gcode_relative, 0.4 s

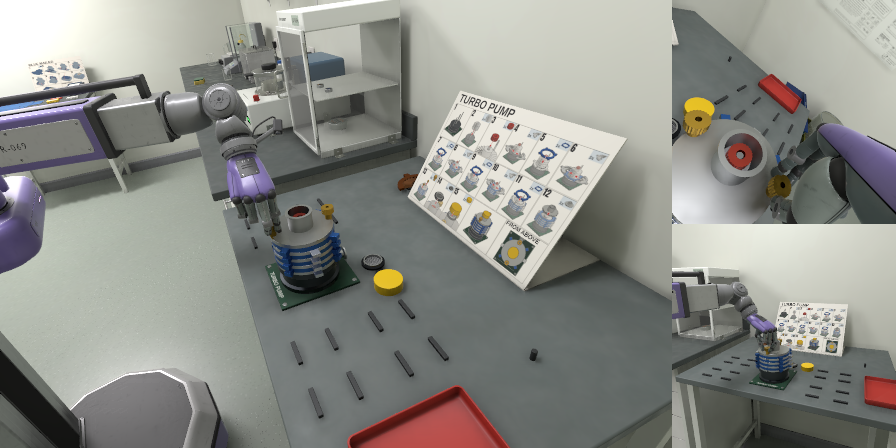R 544 -375 152, 1 0 -100, -19 -98 0, 14, tips 10 33 121, 25 61 123, 5 62 122, -8 30 73, -16 31 63. Base. Camera 359 -954 516, 41 73 -54, 83 -55 -11

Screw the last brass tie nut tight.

G91 G1 X0.0 Y-0.1 Z-0.1 A0.0 B0.1 C-42.0 S1.3
M100 (thumb) -9.4 -32.6 17.6
M100 (index) 4.5 19.2 6.3
M100 (middle) 0.5 16.3 8.0
M100 (ring) 0.2 0.3 2.0
M100 (little) -0.6 0.5 1.4
